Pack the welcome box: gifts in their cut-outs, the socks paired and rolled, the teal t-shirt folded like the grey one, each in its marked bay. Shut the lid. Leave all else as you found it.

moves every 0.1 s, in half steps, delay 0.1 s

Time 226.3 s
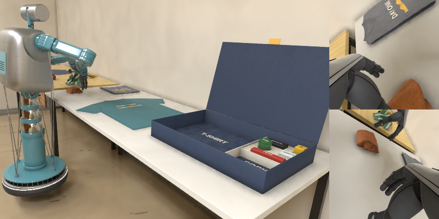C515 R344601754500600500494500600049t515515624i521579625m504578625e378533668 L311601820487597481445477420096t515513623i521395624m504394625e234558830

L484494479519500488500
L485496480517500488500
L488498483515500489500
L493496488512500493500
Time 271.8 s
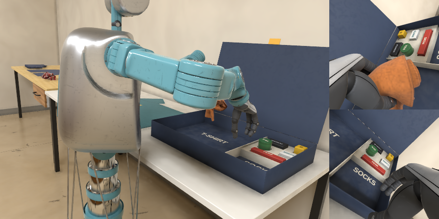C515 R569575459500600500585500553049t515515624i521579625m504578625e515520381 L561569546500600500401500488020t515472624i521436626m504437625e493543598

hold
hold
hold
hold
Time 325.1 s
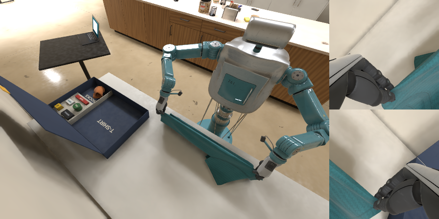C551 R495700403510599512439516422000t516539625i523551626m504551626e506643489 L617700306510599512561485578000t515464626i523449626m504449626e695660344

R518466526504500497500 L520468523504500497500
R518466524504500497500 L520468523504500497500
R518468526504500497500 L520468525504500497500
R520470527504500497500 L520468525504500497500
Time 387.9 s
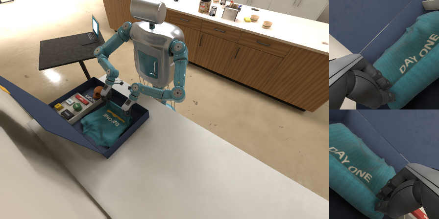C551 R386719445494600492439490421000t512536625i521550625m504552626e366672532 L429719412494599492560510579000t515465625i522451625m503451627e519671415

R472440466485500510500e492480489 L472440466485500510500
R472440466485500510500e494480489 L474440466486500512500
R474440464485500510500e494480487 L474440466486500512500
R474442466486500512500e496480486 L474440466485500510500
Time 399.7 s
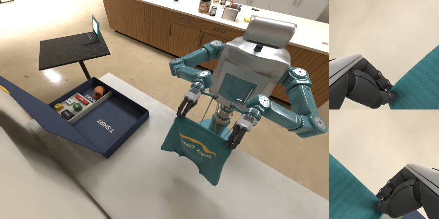C551 R515633343456568442458427446000t512537625i521550625m503552626e517642448 L558633310455568442542573554000t515465625i522451625m503451627e659641338

R468536462502500500500e510506486 L468536462502500500500e481506505
R468540462502500498500e510506486 L470538462
R470540466 L472540464502500498500
R475546467502500498500 L473546468502500498500
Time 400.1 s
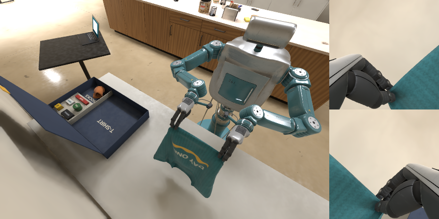C551 R508641335456570443457428445000t512537625i521550625m503552626e519644445 L551641302456569443542572555000t515465625i522452625m503451627e655643340

R477548471 L475548471502500498500
R480550473504500497500 L480550475504500499500
R482550478 L484548478504500497500
R497548494504500497500 L497548494504500497500
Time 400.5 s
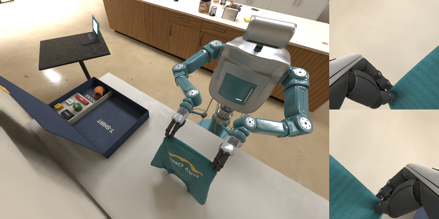C551 R503652329457572445456430443000t512537625i521550625m503552626e522648442 L546652296457572445544570557000t515465625i522452625m503451627e650647342

R510548513506500497500e496518511 L510548513504500497500
R518546526505500495500e491518520 L520548523505500495500e522520497
R521548531505500495500e492522524 L523548529507500495500e524516496
R525546533507500495500e492522524 L525546533507500495500
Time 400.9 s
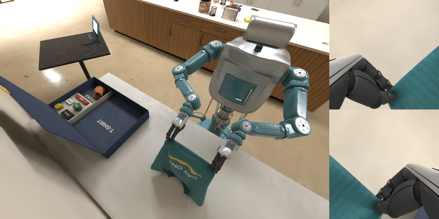C551 R505662332460575447454434441000t512537625i521550625m503552626e522652443 L549662299459575447546566559000t515465625i522452625m503451627e652652343

R528544534507500495500e492520524 L528542534507500495500
R528540536507500493500 L528542536507500493500
R526540536509500493500 L528540536507500493500
R528540536509500495500 L528542536509500495500
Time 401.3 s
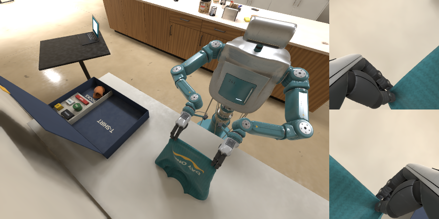C551 R511671340463579451452439438000t512537625i521550625m503552626e520657448 L554672306463579451548561562000t515465625i522452625m503451627e657656342

R528542536509500495500 L528540536509500495500
R528542536507500495500 L528540536507500493500
R528540536507500495500 L528542536507500493500
R528540536509500493500 L528542536509500495500e520512501
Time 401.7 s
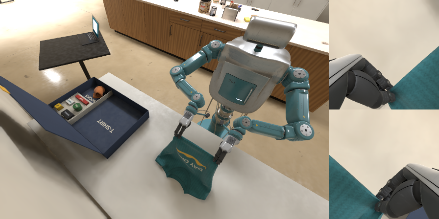C551 R517681348466583456449444434000t512537625i521550625m503552626e519661453 L561680314466583456551555566000t515465625i522452625m503451627e662660342

R528540534509500493500 L528540534509500495500
R528542536509500495500e497512517 L528540534507500493500
R528542536507502495500e499512516 L528542536507500493500
R528542536507500493500 L528542536507500493500
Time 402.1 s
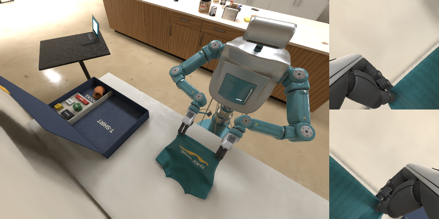C551 R523688354469587461447450431000t512537625i521550625m503552626e519665457 L566688321469587460553550568000t515465625i522452625m503451627e666663343

R528540536507500493500 L528540536509500495500
R528542536509500495500 L528542536509500495500
R528542534509500495500 L528542534507500495500
R528542534509500495500 L528542534507500493500
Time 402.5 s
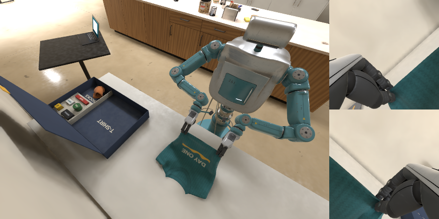C551 R530699363474590466445457429000t512537625i521550625m503552626e520669461 L573699330473590466555543571000t515465625i522451625m503451627e670668344

R528542534507500495500 L528542534507500493500e513512504
R526542534507500493500 L526542536509500493500
R526544536509500493500e502512516 L526542534509500495500
R528542536509500495500 L528542536507500495500
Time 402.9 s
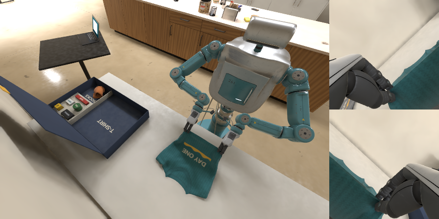C551 R536708371478593471443464426000t512537625i521550625m504552626e521673465 L579708338478593471557536574000t515465625i522451625m503451627e673671346

R528540534507500495500 L528542534507500495500
R528542534507500495500 L528542536507500493500
R526542534507500495500 L528542534507500493500
R528542536507500493500 L528542534507500495500
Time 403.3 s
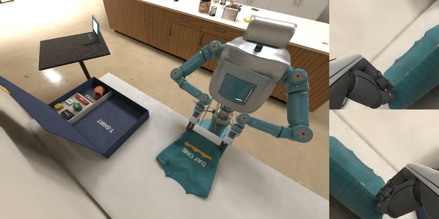C551 R541716378481595476442469425000t512537625i521550625m504552626e522676469 L584716344481595476558531575000t515465625i522451625m503451627e677675348

R528542536507500493500 L528544536507500495500e514514510
R528544536509500495500 L526544536507500495500
R528544536507500495500e508512513 L526542534507500495500
R528542534507500495500 L528542536509500493500
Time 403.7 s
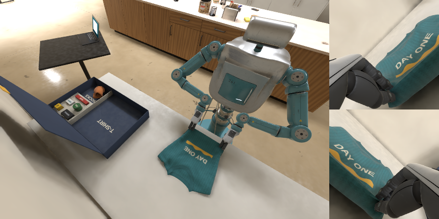C551 R548726387486597482440477423000t512537625i521550625m504552626e524680473 L591726353485597481559524577000t515465625i522451625m503451627e679679351

R528540534507500495500 L528540534507500495500
R525538533505500495500 L525538533505500495500
R522532527504500497500 L523534529504500497500
R516524522 L516524522
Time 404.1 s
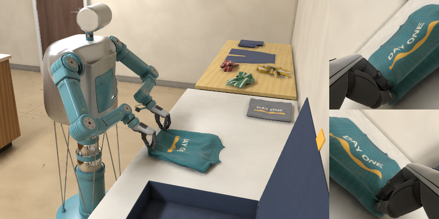C523 R483715632518598495594482471000t512537625i521550625m504552626e415664578 L499715684517598495406518529000t515465625i522451625m503451627e474663767

R482518507 L482516507
R489510504 L491508504
L496504501
hold
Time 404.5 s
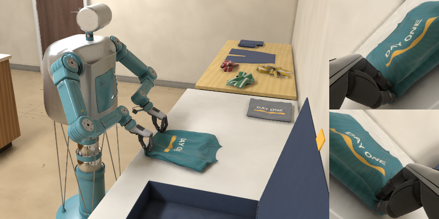C523 R479718633517598495594482471000t512537625i521550625m504552626e412666579 L495718685517598494406518529000t515465625i522451625m503451627e472665768

L500502500
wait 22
Rt505525490i499486494m501493496 Lt503473489i497514494m501508495
Rt504508497i500502499m501505499 Lt501490496i499498499m500493499
Rt502491499i500516500m501513499 Lt500507499i500481502m501485500
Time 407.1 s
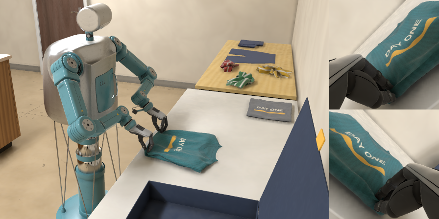C523 R479718633517598495594482470000t513537625i525549625m504552626e412666579 L495718685517598495406518529000t516465625i523451625m503451626e472665768

Rt501486500i496521500m500517500 Lt499512499i499479501m501481499
Rt501483500i497520499m500517500 Lt500515500i498478498m501484499
Rt500490501i498510500m500508501 Lt500508500i499488498m500491499
Rt500497500i499502500 Li499497499m500497500
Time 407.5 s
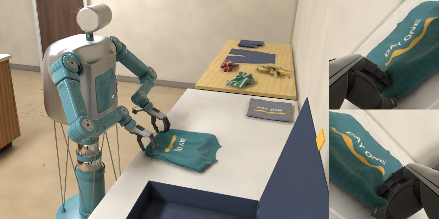C523 R479719633516598495594483471028t515526624i522568625m504568625e412666579 L495719685517598495406517529027t515475624i522432626m504433625e472665768

Rt500501500 Li500501500
hold
R500498500 L500498500t500499500
R498498500 L498498500
R498498500 L498498502
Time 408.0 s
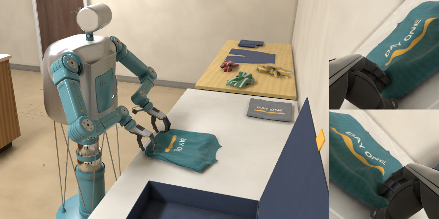C523 R479718633517598495594483471032t515523624i521570625m504571626e412666579 L495718685517598495406518529033t515477624i521429625m504430625e472665768

R498498502 L496498501
R496496501 L496496501
R494492501 L496492501e506494499
R494488501 L493488503
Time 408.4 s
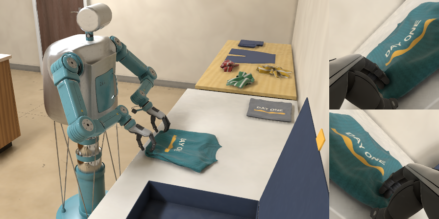C523 R478718634517598495594483471032t515523624i521570625m504571626e412666579 L494718685517598495406518529032t515477624i521429625m504430625e472665768

R493482503 L493480503502500502500
R493474503502500502500e509490494 L494474501
R498460502503500507500 L498460500501500504500
R504448499502500509500 L504450499502500509500
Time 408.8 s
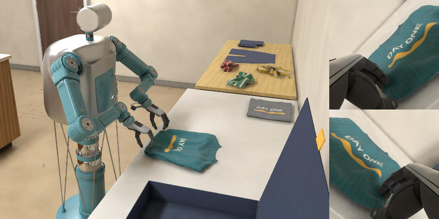C523 R476713634515599495594484470032t515523624i521570625m504571626e412665578 L493713686515599495406516530032t515477624i521429625m504430625e473664768

R515440495502500509500 L515440497504500509500
R526434491502500509500 L526434491504500509500e533466488
R539430488502500511500 L540430486502500509500e538460483
R550430484502500511500 L550430484502500509500
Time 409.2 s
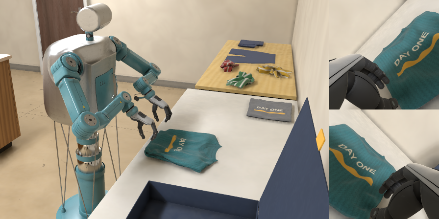C523 R479701633510599497595490470032t515523624i521570625m504571626e417661576 L495701685510599497405510530032t515477624i521429625m504430625e478659767

R561438482504500509500 L559438481502500511500
R565446481504500509500e543460501 L566446479502500511500
R555462483503500507500 L555460483503500507500
R537476489501500504500 L537476489503500505500
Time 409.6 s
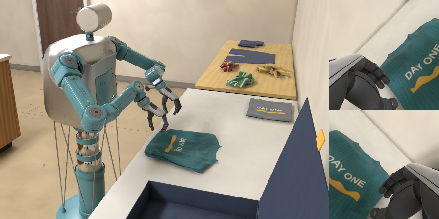C523 R492687629502600500595498470032t515523624i521570625m504571626e427653576 L509687681502600499405502530032t515477624i521429625m504430625e485651762

R517488495 L517490495
R507496497
R500500498500500500500
L500500500
hold
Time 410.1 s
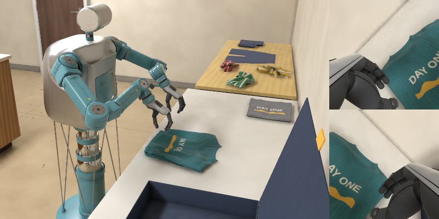C523 R496685628500600500595500470032t515523624i521570625m504571626e430650577 L512685680500600500405500530032t515477624i521429625m504430625e487649760

B503503500
B510509500
R504502503 B520518500
B529527501
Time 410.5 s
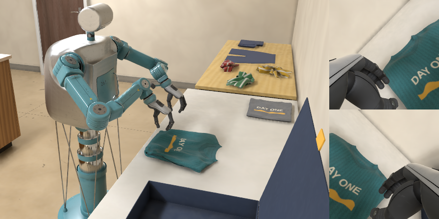C523 R499685629501600500595500470032t515523624i521570625m504571626e432650577 L515685681501600500405501530032t515477624i521429625m504430625e490649761

L506502501 B536534501
B540538500
R500500500 B543541500
B545542501
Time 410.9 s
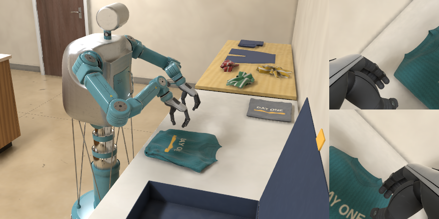C523 R520685640500600500595500470032t515523624i521570625m504571626e451650587 L536685691500600500405500530032t515477624i521429625m504430625e508649770

B544541501
B541538500
B537534500
B530528501
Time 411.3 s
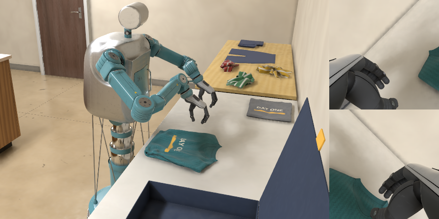C523 R541685650500600500596500470032t515523624i521570625m504571626e475650598 L558685702500600500404500530032t515477624i521429625m504430625e532649782

B522521501
B513513500
L496498499500500500500
hold
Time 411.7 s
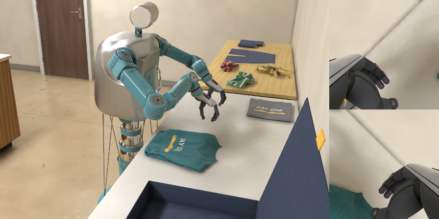C523 R555685657500600500596500470032t515523624i521570625m504571626e488650605 L571685709500600500404500530032t515477624i521429625m504430625e545649788

hold
hold
hold
hold
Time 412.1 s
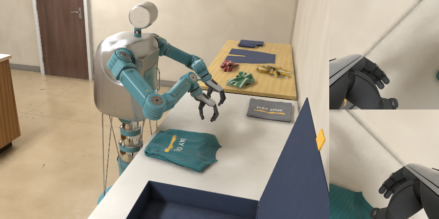C523 R554685656500600500596500470032t515523624i521570625m504571626e488650605 L570685708500600500404500529032t515477624i521429625m504430625e545649788

hold
R502504502500492500500t500503500i500498500m500497499 L500500502500504500500t500498500i500502500m500503500
R505508503500484500500i500499500m500498499 L500502502500510500500i500501500m500501500
R507512506500476500500t501512498i500493499m500495499 L499504504500518500500t501489498i500506499m500504499
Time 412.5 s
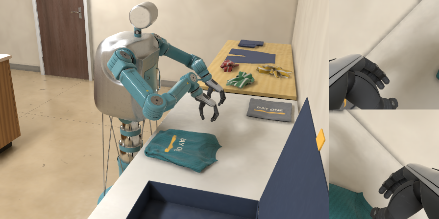C523 R554685657500600500597500474030t515525624i521569625m504569625e488650604 L570685709500600500405500531030t515476624i521430625m504431625e545649789

R507514506500470500500t500499500i500501500m500501500 L499504506500522500500t500499500i500502500m500501500
R509516508500466500500t501507498i500495499m500497499 L498504508500524500500t500493498i500504499m500503499
R509518508500466500500t499496501i500501501m500500501 L499504506500524500500t499504501i500499501m500500501
R509518508500466500500 L499504506500524500500t500498500i500501500m500501500
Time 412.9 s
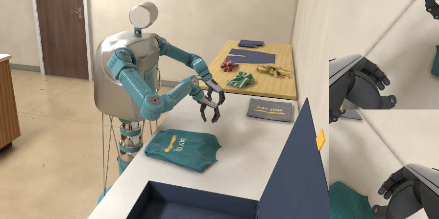C523 R556689658500600500600500496021t516530623i521566624m504567624e486650602 L570686710500600500411500546021t516470623i521434624m504433625e544648794

R509516508500464500500 L499504506500524500500t500492498i500505499m500503499
R511514508500464498500 L497504505500524502500t500503501i500499500m500499500
R509516508502466498500t500499500 L499506506500524502500
R509518508502466500500 L499504506500524500500
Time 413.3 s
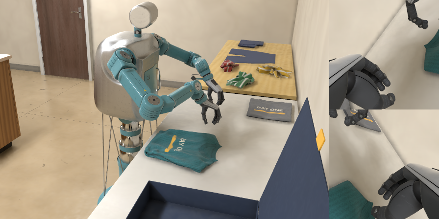C523 R558692660501600500597500522025t515527624i521567626m504567626e484649601 L569687711500600500421500561019t515469623i521435624m504434625e543646798

R509516508500466500500 L499504506500524500500i500499501
R511516508500466500500 L499504506498524500500t500501500
R509518508500466500500e512488500 L499504506500524500500
R509518508500464500500 L499506506500524500500
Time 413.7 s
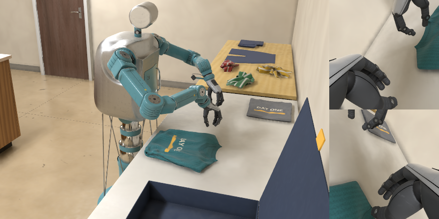C523 R560696662500600500589500546026t515526624i521567626m504567626e485648601 L569688712500600500433500575026t515474624i521433626m504432625e542644802

R509516508500464500500 L499504506500524500500
R511514508500466500500 L499504506500524500500
R509516508500466500500 L499504506500524500500e500484510
R509518508500466500500 L499504506500522500500
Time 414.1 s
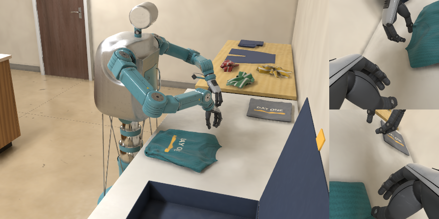C523 R562699663500600500576500565026t515526624i521567626m504567626e488646602 L569688713500600500446500584026t515474624i521433626m504432625e541643805

R509516508500466500500 L499504506500522500500
R509516508500466500500 L499506506500524502500
R511516506500464500500 L499504506500524502500
R511518508500464500500 L499504506500524500500
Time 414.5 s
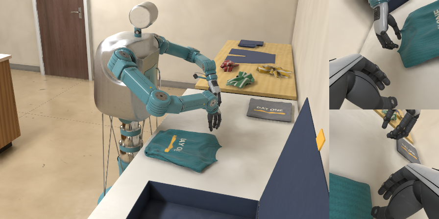C523 R563703665500600500558500582026t515526624i521567626m504567626e492646606 L569689715500600500461500592026t515474624i521433626m504432625e541640807

R509518508500466500500 L499504506500524500500
R507518507498466500500 L499504506500524500500
R509516508498466498500 L499504506500524500500
R509514508500468498500 L499504506500522500500
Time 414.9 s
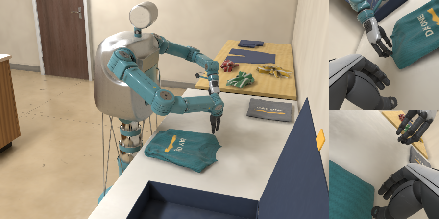C523 R565706666500600500535500594026t515526624i521567626m504567626e497648612 L568690716500600500478500598026t515474624i521433626m504432625e541639807

R507512507500472500500 L499504504500518500500
R505510505500480500500 L499502504500514500500
R504508503500486500500 L499502504500510500500
hold
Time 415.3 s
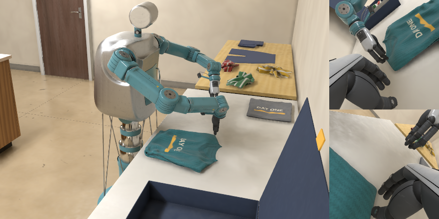C523 R567709668500600500515500599026t515526624i521567626m504567626e501648619 L568691717500600500492500600026t515474624i521433626m504432625e541639807

hold
hold
R502506500500498500500
R504512501500496500500
R506518501500494500500
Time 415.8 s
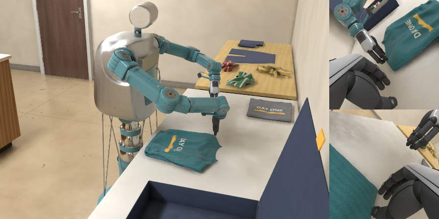C523 R567710668500600500512499599026t515526624i521567626m504567626e502648621 L568691717500600500494500600026t515474624i521433626m504432625e541639807

R508522502502492500500
R508524502
R506524501502494498500
R504526501
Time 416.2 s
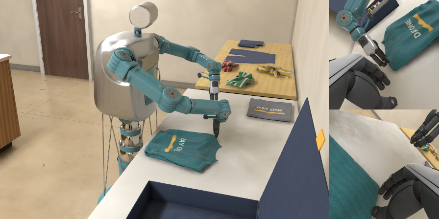C523 R568714669500600502507499600026t515526624i521567626m504567626e505650626 L568691717500600500494500600026t515474624i521433626m504432625e541639807

R504526503500494500500
R504524501500496500500
R502520500
R500514500
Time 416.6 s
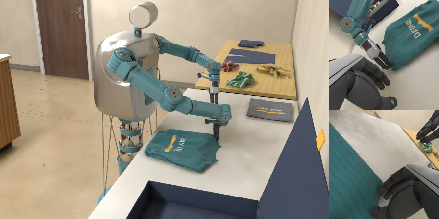C523 R570720669500600503503497600026t515526624i521567626m504567626e506651631 L568691717500600500494500600026t515474624i521433626m504432625e541639807

R500510500
hold
hold
hold
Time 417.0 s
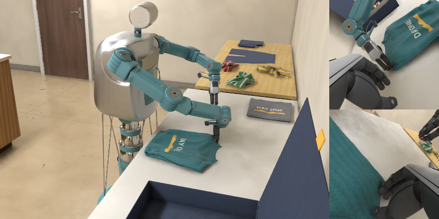C523 R570722669500600502503497600026t515526624i521567626m504567626e507651633 L568691717500600500494500600026t515474624i521433626m504432625e541639807

Rt500502501i500497500m500497500
R500504500t500504500i500494500m500494500
Rt500505500
Rt500506500i500494500m500494500
Ri500494500m500494500
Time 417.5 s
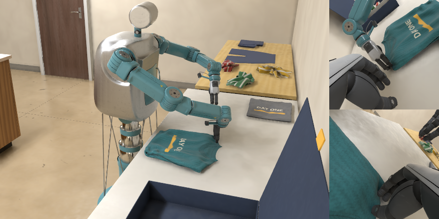C523 R570722669500600502503498600018t515529624i521562626m504562626e507651633 L568691717500600500494500600026t515474624i521433626m504432625e541639807

Rt500505500i500494500m500494500
Rt500506500i500493500m500494500
Rt500506500i500493500m500494500
Rt500506499i500493499m500494499
